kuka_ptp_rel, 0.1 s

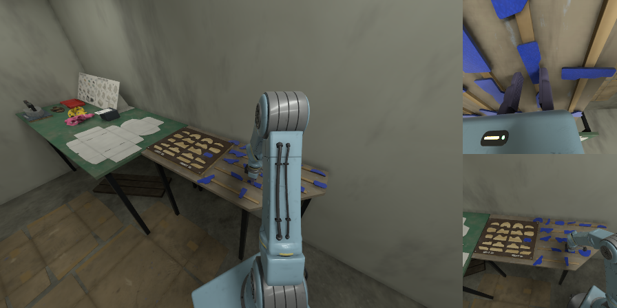R joints 25 27 -1 121 -9 38 -74, 442 -181 30, 0 0 -100, -61 79 0, 28. Torso joints 419. Head -26 38. Camera 18 146 620, 71 -35 -62, -44 -90 0

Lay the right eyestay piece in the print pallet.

PTP_REL {A1 -0.12, A2 0.11, A3 0.00, A4 0.06, A5 0.07, A6 -0.22, A7 0.17}
